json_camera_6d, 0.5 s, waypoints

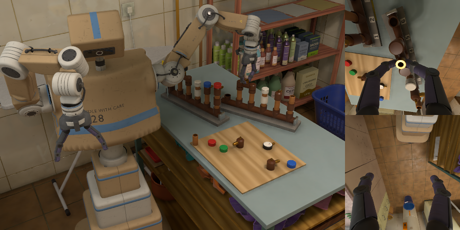R -281 114 1173, 3 84 53, 94 -21 28, 126, tips 0 -74 146, 0 74 147. L 361 -166 1829, 0 86 52, 76 -34 55, 12, tips 0 11 143, 0 -18 145. Base. Camera 1826, -4 -85 -53
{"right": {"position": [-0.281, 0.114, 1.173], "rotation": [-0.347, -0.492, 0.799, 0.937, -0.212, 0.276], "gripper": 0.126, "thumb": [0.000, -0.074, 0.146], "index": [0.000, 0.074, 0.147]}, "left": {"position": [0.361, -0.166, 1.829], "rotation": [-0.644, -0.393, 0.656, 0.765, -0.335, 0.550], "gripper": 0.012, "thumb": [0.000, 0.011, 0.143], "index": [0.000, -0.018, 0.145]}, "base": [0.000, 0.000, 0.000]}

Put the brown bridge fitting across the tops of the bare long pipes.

{"right": {"position": [-0.279, 0.113, 1.173], "rotation": [-0.346, -0.492, 0.799, 0.938, -0.210, 0.277], "gripper": 0.126, "thumb": [0.000, -0.074, 0.146], "index": [0.000, 0.074, 0.147]}, "left": {"position": [0.362, -0.168, 1.828], "rotation": [-0.645, -0.397, 0.653, 0.764, -0.330, 0.554], "gripper": 0.000, "thumb": [0.000, -0.026, 0.116], "index": [0.000, 0.037, 0.100]}, "base": [0.000, 0.000, 0.000]}
